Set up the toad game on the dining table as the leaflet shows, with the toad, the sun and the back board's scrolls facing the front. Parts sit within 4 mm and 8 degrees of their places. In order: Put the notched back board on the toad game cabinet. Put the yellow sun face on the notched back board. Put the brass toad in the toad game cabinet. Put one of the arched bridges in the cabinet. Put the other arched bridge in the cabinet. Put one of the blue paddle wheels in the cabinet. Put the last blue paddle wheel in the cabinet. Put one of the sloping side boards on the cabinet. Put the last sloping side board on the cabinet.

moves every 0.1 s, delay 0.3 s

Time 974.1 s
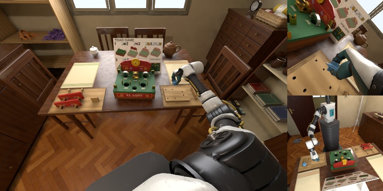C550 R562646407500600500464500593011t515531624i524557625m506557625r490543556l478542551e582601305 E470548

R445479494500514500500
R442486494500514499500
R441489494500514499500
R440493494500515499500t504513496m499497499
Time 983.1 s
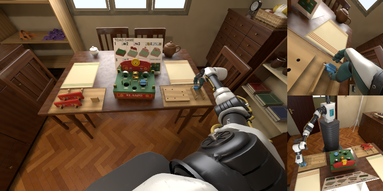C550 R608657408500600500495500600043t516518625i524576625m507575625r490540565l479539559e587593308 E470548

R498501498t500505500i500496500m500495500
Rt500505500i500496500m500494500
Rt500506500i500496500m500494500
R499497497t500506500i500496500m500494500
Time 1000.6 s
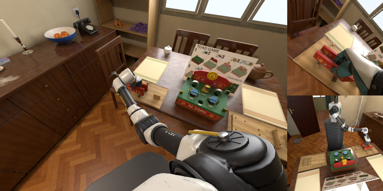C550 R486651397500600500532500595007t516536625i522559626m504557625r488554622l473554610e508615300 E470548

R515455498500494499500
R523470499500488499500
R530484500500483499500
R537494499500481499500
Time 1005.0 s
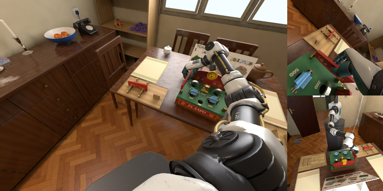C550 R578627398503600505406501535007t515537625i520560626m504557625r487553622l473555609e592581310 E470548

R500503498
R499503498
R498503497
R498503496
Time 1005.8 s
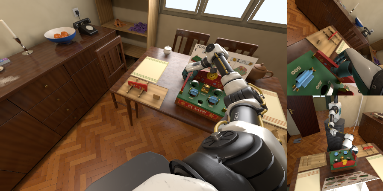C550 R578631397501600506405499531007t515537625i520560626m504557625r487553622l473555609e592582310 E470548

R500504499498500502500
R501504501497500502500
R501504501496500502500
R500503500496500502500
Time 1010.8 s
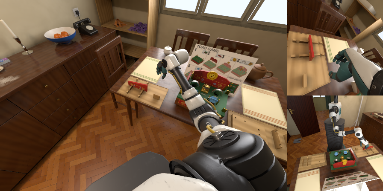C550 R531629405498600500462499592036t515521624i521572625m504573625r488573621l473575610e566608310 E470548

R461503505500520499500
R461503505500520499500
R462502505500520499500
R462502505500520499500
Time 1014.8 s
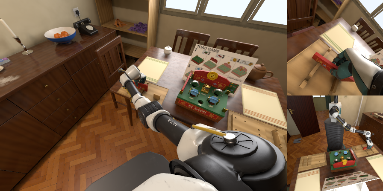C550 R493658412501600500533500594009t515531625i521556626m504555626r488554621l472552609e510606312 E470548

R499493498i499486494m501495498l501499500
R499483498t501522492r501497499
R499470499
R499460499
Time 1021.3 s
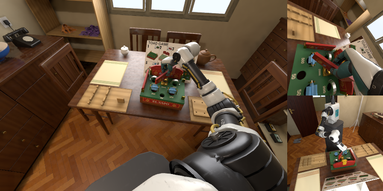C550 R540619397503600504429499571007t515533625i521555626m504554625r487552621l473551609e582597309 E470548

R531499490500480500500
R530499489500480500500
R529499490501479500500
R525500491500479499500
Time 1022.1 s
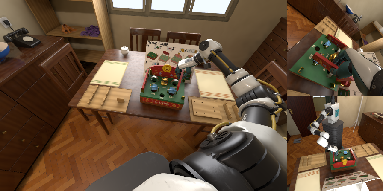C550 R563620391502600506403501522007t515533625i521555626m504554625r487552621l473551609e598576306 E470548

R516513493
R510512495500499500500
R504508497
R499504498
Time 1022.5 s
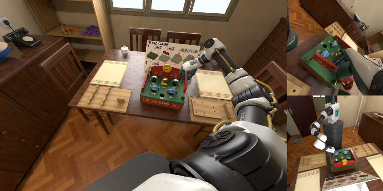C550 R571623388502600506400501506007t515533625i521555626m504554625r487552621l473551609e596578308 E470548

hold
Rt499520493m500499500r501497499l499500500
hold
hold
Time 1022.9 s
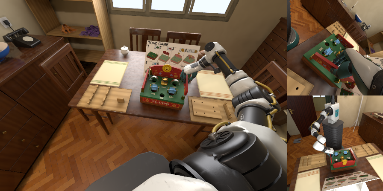C550 R572627388501600506400501505007t515533625i521555626m504554625r487552621l473551609e596578307 E470548

Ri499490496m500498499l499503500
hold
Rt500520493l499503500
Rl500502500
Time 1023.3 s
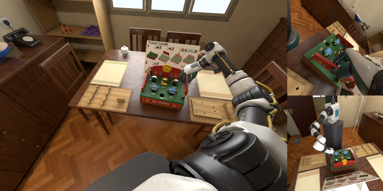C550 R572627388501600506400501505007t515533625i521555626m504555626r487553622l472551609e597578307 E470548

Rl501501499
Ri499492497l501500499
hold
hold
hold
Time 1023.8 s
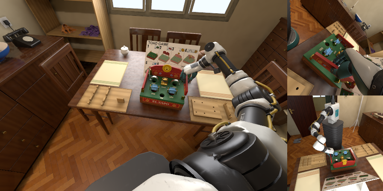C550 R572627388501600506400501505007t515533624i521556626m504555626r487553622l472555609e597578307 E470548

R499498498501502500500
R499499498502505501500
R499499497503506502500
R499500497
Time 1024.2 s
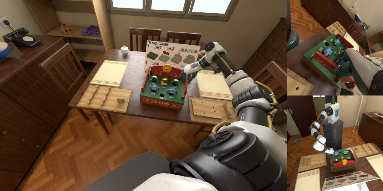C550 R572627388501600506400501505007t515535624i521557626m504556626r487553622l472555608e597578307 E470548

R499501498
R499503499
R499504499
R499503497
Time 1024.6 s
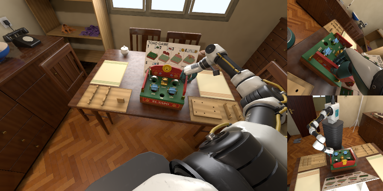C550 R572628387500600509401499511007t515535624i521557626m504556626r487553622l472555608e601574304 E470548

R499502496
R499502496
R499503497
R499504497
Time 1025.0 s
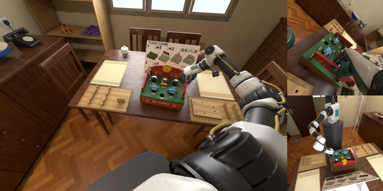C550 R572630387500600509401499512007t515535624i521557626m504556626r487553622l472555608e600575304 E470548

R500505498499501500500
R500505499497501500500
R500504500496500501500
R500504501495500501500
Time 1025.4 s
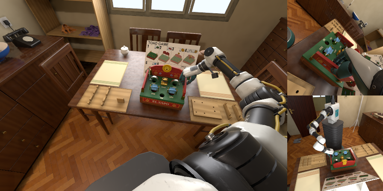C550 R572631387500600509401499511007t514535624i521557626m504556626r487553622l472555608e600575304 E470548

R499504501496500501500
R499504500
R499504499
R499503498
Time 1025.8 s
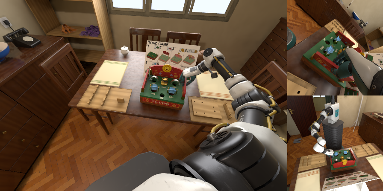C550 R573634388499600504401498512007t514535624i521557626m504556626r487554622l472555608e596581306 E470548

R499504498
R500504498
R499503499
hold
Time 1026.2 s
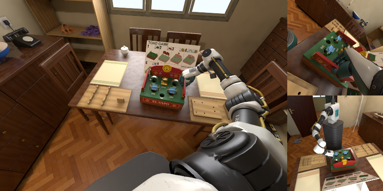C550 R572636388498600502401498512007t514535624i521557626m504556626r487554622l472555608e593584308 E470548

hold
hold
R500498498501500501500
R500496498502500502500
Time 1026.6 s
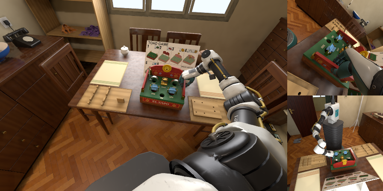C550 R572638388498600503401498512007t514535624i521557626m504556626r487554622l472555608e593585308 E470548

R500495498503500502500
R499495497504500502500
R499497497
R499500498
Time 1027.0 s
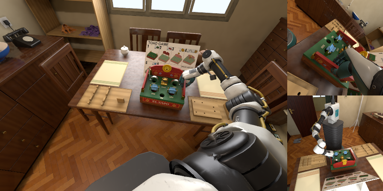C550 R573638388497600504401496512007t514535624i521557626m504556626r487554622l472555608e594584307 E470548

R499502499
R499502499
R499503498
R499504498
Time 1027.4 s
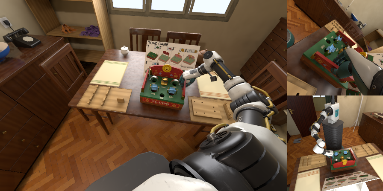C550 R572638388495600507401495511007t514535624i521557626m504556626r487554622l472555608e596582306 E470548

hold
hold
hold
Rt500509497i500495498m500498499r500498499l501500500
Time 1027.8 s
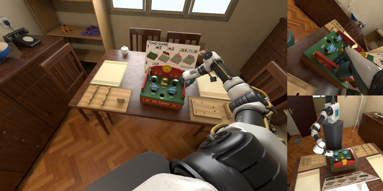C550 R573638388496600508401495511007t514535624i521557626m504556626r487554622l472555608e596583306 E470548

R499502499t499500500i500499500m500499500r500500501l501500500
Rt500498500i500502500m500502500r500502500l500502500
R499500499t500496500i500504500m500505500r500504500l499505500
R499498498t501492500i500513500m500509500r500510499l498512501
Rt501492500i500509499m500509500r501508499l499509501
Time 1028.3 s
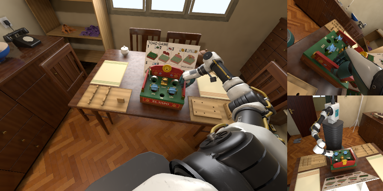C550 R573639388495600507401495511009t514533624i521558627m503556626r487555623l473555608e596583306 E470548

Rt501497500i500504499r500508499l500508501
Rt500501500m501502499l501504500
Rt500502500i500499500r500503500
R499493498t500490500i500510500m500511500r500511500l500512500
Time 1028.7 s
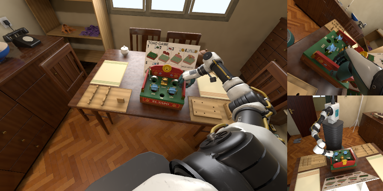C550 R573639388495600507401495511027t515525624i521568626m503566626r488563622l471566609e596583306 E470548

R499483498t500477500i500522500m500518501r500523500l498523500
R499470499m500516500l500520499
R499459499m500513499
R496451499t500496500
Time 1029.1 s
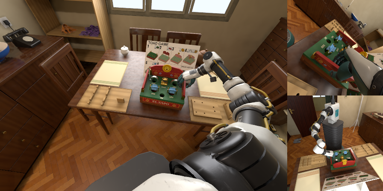C550 R572638387495600507401495511037t515521625i521573626m504573626r487573622l472576610e596582305 E470548

R491447500m500504500
R483448501
R474452503
R465460505
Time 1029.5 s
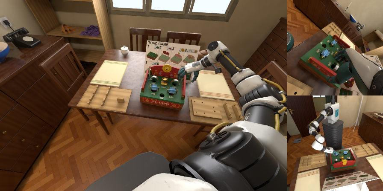C550 R572622388496600507401495511070t515504625i521589626m504589625r487589621l473590609e600574305 E470548

R457468507
R453477507
R453486507
R460492506
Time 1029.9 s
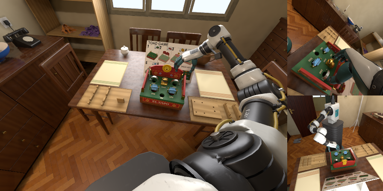C550 R561605390496600507401495511071t515504625i521589626m504590625r487590621l473590609e598572309 E470548

R468495504
R480497502
hold
hold
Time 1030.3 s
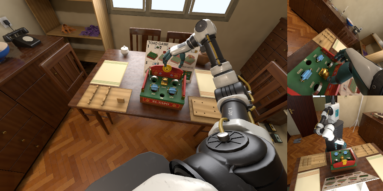C550 R544600393496600507401495511070t515504625i521589626m504590625r487590621l473590609e585582317 E470548

hold
hold
hold
hold
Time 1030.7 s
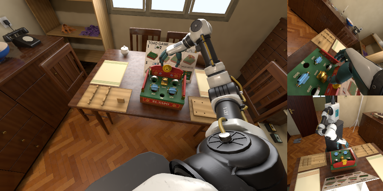C550 R541600394496600507401495511070t515504625i521589626m504590625r487590621l473590609e580584319 E470548

hold
hold
hold
hold
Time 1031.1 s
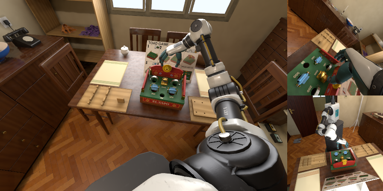C550 R541600394496600507401495511070t515504625i521589626m504590625r487590621l473590609e580584319 E470548

hold
hold
hold
hold
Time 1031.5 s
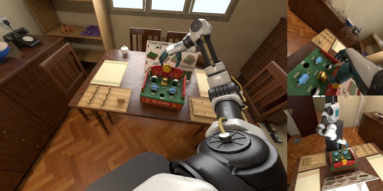C550 R541600394496600507401495511070t515504625i521589626m504590625r487590621l473590609e580584319 E470548

done
